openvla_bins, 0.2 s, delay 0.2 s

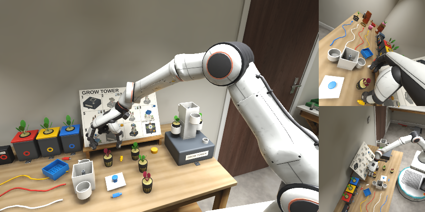R -251 184 802, -3 92 40, -100 -3 -2, 88, tips 21 11 176, 34 121 178, 9 121 178, -14 57 93, -30 55 85. Base. Camera 616, 3 -92 -39

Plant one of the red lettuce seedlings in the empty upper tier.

127 147 137 128 129 129 115 128 134 128 128 122 128 128 121 128 128 128 128 128 128 128 128 128 128
